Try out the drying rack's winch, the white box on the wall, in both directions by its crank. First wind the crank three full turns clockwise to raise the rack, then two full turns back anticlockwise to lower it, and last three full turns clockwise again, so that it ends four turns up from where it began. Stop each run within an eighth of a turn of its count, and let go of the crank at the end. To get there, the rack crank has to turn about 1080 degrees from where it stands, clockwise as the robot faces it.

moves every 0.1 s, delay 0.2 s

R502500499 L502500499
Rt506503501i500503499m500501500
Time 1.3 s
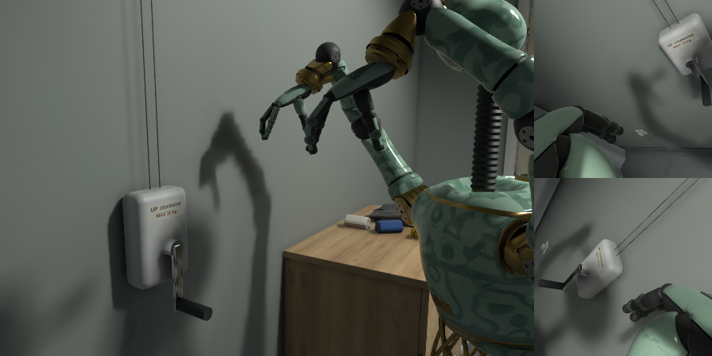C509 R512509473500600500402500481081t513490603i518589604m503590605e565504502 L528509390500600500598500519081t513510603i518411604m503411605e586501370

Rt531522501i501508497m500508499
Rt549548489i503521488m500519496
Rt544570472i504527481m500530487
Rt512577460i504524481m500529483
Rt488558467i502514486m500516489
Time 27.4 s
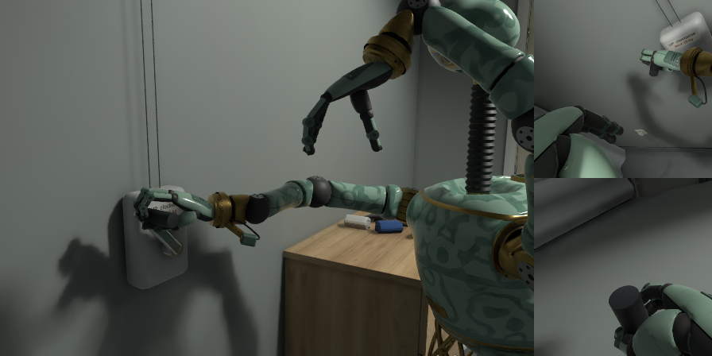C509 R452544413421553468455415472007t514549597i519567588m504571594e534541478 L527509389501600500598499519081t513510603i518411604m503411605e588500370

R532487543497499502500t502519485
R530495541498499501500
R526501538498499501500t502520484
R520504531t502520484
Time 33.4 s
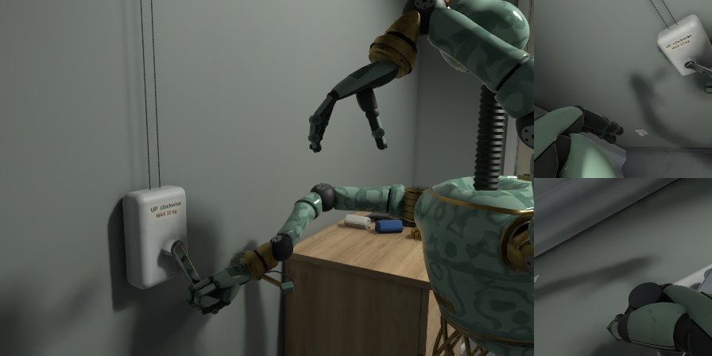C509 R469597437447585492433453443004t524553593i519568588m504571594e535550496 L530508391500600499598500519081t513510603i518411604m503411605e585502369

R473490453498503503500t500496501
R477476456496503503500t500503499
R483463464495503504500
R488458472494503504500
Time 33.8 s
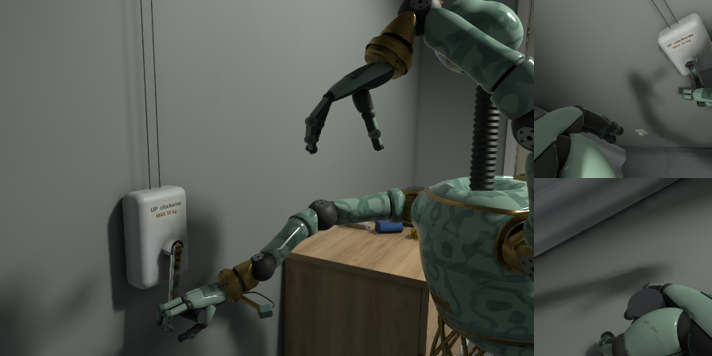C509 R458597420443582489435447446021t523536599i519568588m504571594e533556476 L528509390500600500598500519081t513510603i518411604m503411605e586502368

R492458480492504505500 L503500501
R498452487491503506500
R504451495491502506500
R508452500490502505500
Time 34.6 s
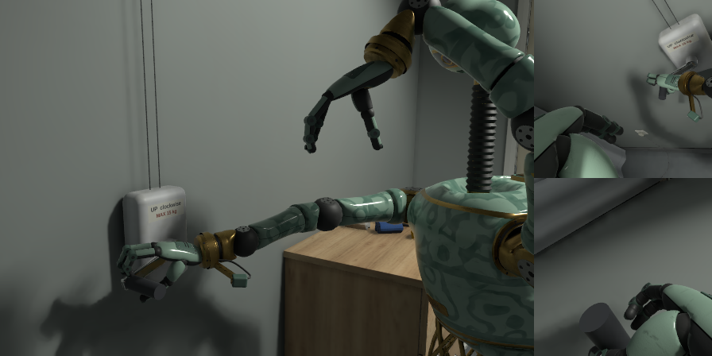C509 R447564405429564471446423466036t524521604i519568588m504571594e536549462 L528509390500600500598500519081t513510603i518411604m503411605e588501369

R519464518492500503500e495491522
R520470519494499502500e498494519
R518478515496499502500
R510494506498499500500t505511496
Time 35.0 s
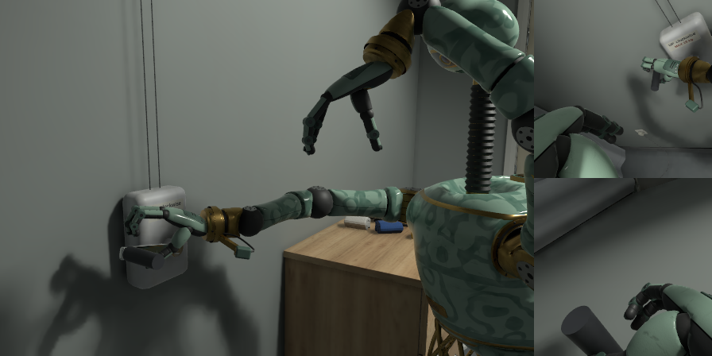C509 R450550409424555465451417474040t521517605i519568588m504571594e534546472 L528509389500600500598500519081t513510603i518411604m503411605e588500369

R500503500
hold
R498504498t501499500
hold
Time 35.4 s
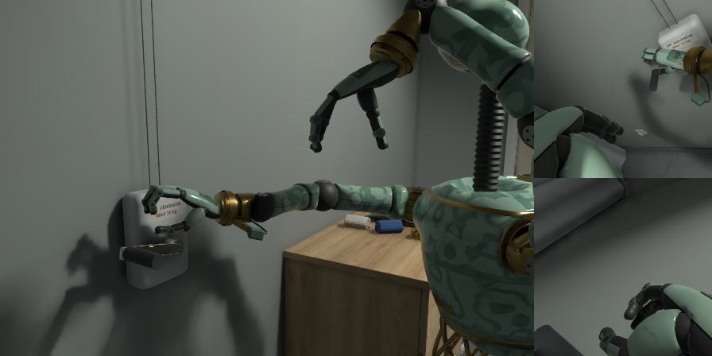C509 R454545413424553462452415476019t526538599i519568588m504571594e533544477 L529509390500600500598500519081t513510603i518411604m503411605e586501370

Rt495506497
Rt490515495
R504499502t491515495
hold
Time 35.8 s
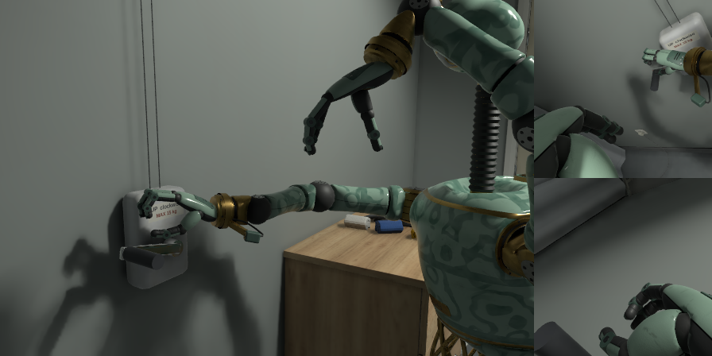C509 R453546412425554462452416476017t524540598i519568588m504571594e533544478 L528509389500600500598500519081t513510603i518411604m503411605e586501370

Rt499506498
hold
hold
hold
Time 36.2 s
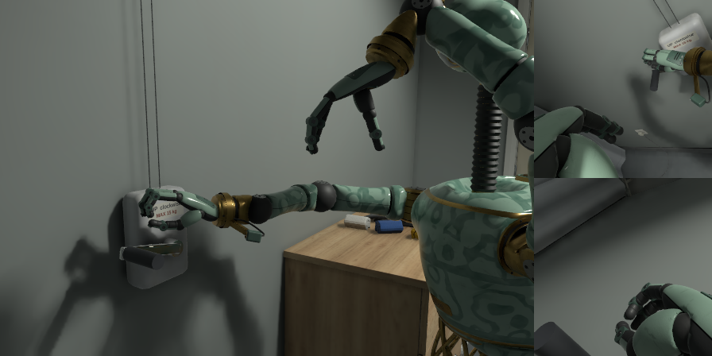C509 R453546412425554462452416476003t517554594i519568588m504571594e533544477 L528509389500600500598500519081t513510603i518411604m503411605e586501370

hold
hold
hold
hold
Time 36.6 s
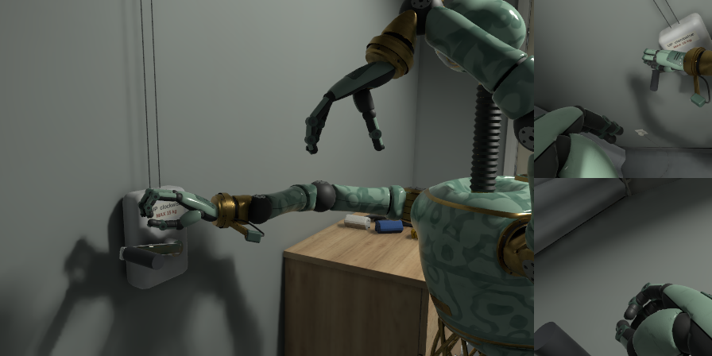C509 R453546412425554462452416476002t517554594i519568588m504571594e533544477 L529509390500600500598500519081t513510603i518411604m503411605e586501370

hold
hold
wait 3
R502499500
R503499499498500500500
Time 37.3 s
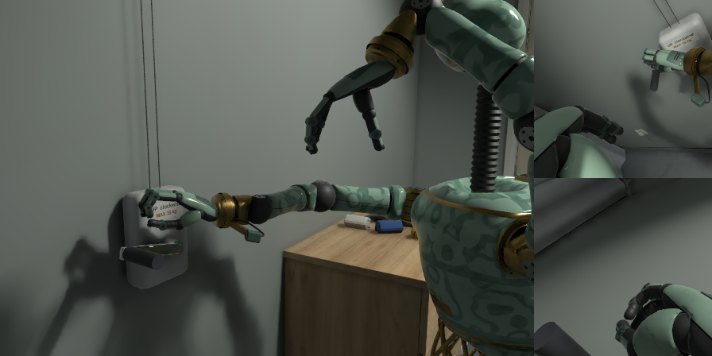C509 R453546412425554462452416476002t517554594i519568588m504571594e533544477 L528509390500600500598500519081t513510603i518411604m503411605e586501370

R504499498495499498500
R505499497492499496500e500500495
R506498495489498495500e500498494
R507497493486498493500e501500494
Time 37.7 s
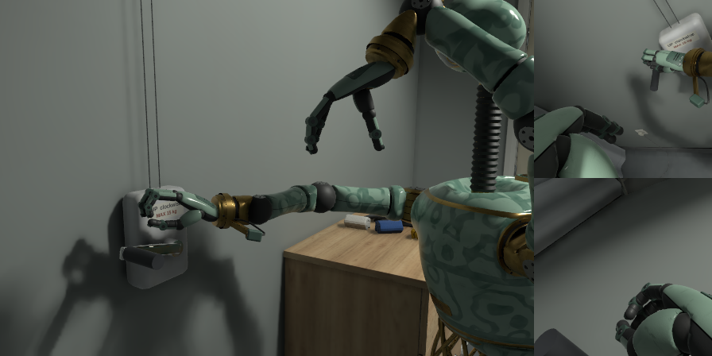C509 R454546411426554459450416480002t517554594i519568588m504571594e533545477 L528509390500600500598500519081t513510603i518411604m503411605e586501370

R508497491483497491500e501498492
R509496489480497490500e501498491
R510495489477497488500e501499492
R511494489475496487500e501499493
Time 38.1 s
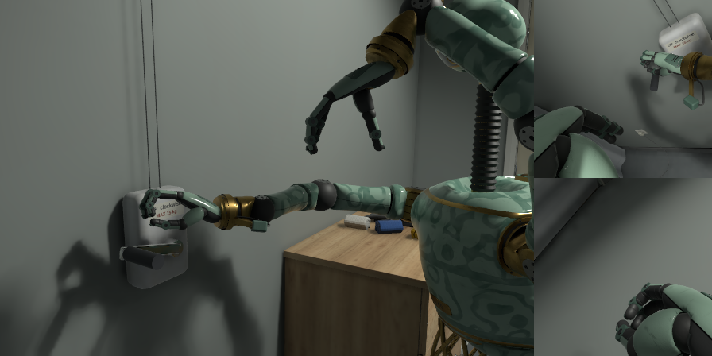C509 R456545406434551444440420497002t517554594i519568588m504571594e534543476 L528509390500600500598500519081t513510603i518411604m503411605e586501370

R511493488473496486500e501497490
R511493488470496484500e502497490
R511493489469496483500e502497491
R511493490468496483500e502498491
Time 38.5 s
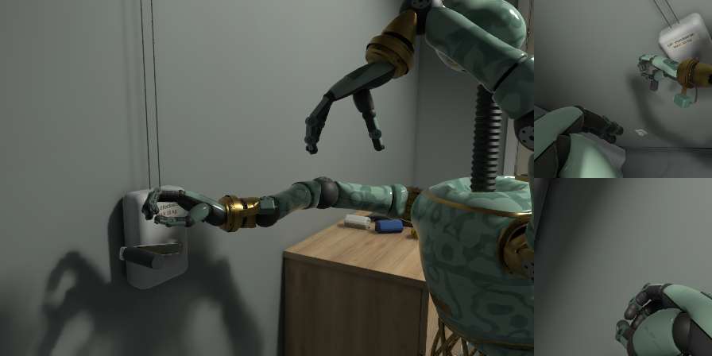C509 R460542400448537423424439522002t517554594i519568588m504571594e534542473 L528509390500600500598500519081t513510603i518411604m503411605e586501370

R511492491467496482500e502497490
R510492493466496481500e502497490
R509493494466496481500e502497490
R508493495466496481500e502497489
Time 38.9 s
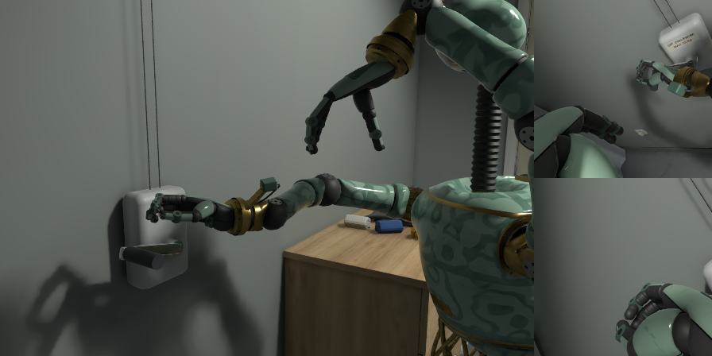C509 R465537394459508409410478538002t517554594i519568588m504571594e535539471 L528509389500600500598500519081t513510603i518411604m503411605e586501370

R508494496466496481500e503497490
R507496498466496481500e503498491
R506497499467496481500e503498491
R506498500469496481500e502498492
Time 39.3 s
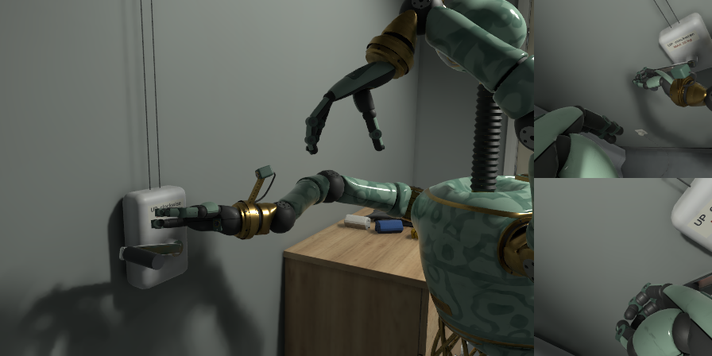C509 R468534392462472412408524532002t517554594i519568588m504571594e536537467 L529509389500600500598500519081t513510603i518411604m503411605e586501370

R505498501470497482500e502498492
R504499502471497484500e503498492
R504500502473497485500e503498492
R504501501476498486500e503500493
